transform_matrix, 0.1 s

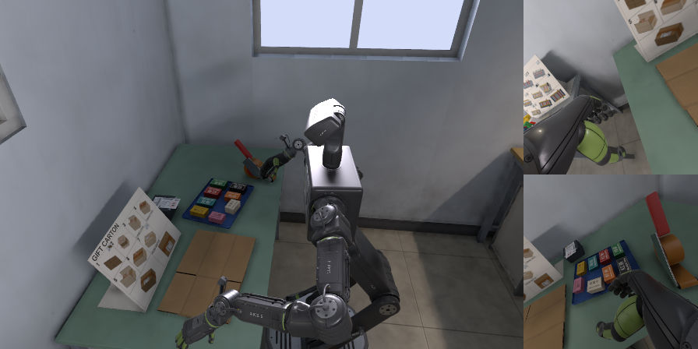R 261 -399 172, 39 75 -54, 72 -61 -33, 60, tips 15 9 124, 21 84 125, 4 84 125, -12 85 122, -27 87 109. L 443 439 124, 1 1 -100, -99 -12 -1, 60, tips 15 -10 125, 21 -84 125, 4 -84 125, -13 -85 121, -27 -86 109. Base. Camera 201 1051 1177, 5 -82 -57, -100 -5 -1
right matrix: 0.575 0.722 0.385 0.261 0.259 -0.607 0.751 -0.399 0.776 -0.332 -0.536 0.172; gripper: 0.060; thumb: 0.015 0.009 0.124; index: 0.021 0.084 0.125; middle: 0.004 0.084 0.125; ring: -0.012 0.085 0.122; little: -0.027 0.087 0.109
left matrix: 0.117 -0.993 0.007 0.443 -0.993 -0.117 0.006 0.439 -0.005 -0.007 -1.000 0.124; gripper: 0.060; thumb: 0.015 -0.010 0.125; index: 0.021 -0.084 0.125; middle: 0.004 -0.084 0.125; ring: -0.013 -0.085 0.121; little: -0.027 -0.086 0.109
base: 0.000 0.000 0.000

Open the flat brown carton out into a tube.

right matrix: 0.562 0.765 0.316 0.295 0.406 -0.588 0.699 -0.364 0.721 -0.264 -0.641 0.159; gripper: 0.061
left matrix: 0.087 -0.996 0.009 0.450 -0.996 -0.087 0.006 0.408 -0.005 -0.009 -1.000 0.118; thumb: 0.015 -0.009 0.125; index: 0.021 -0.085 0.125; ring: -0.013 -0.085 0.122
